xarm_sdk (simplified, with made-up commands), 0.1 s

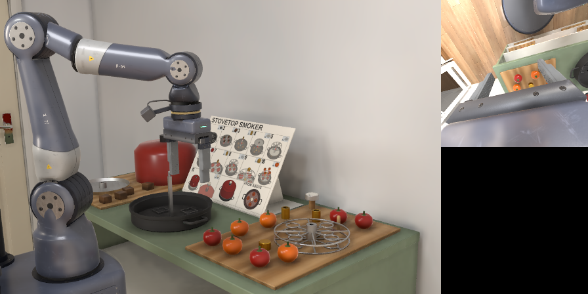R 254 -227 271, 0 -1 -100, -2 100 -1, 96. Base. Camera -413 -1142 562, 62 75 -20, 77 -64 -3
arm.set_servo_cartesian([253.8, -227.5, 271.2, -179.3, 0.1, -178.9])
arm.set_gripper_position(742)
base.move(0.0, 0.0, 0.0)

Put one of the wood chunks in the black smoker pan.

arm.set_servo_cartesian([272.6, -168.5, 258.2, -179.7, 0.4, -178.4])
arm.set_gripper_position(719)
base.move(0.0, -0.2, 0.0)
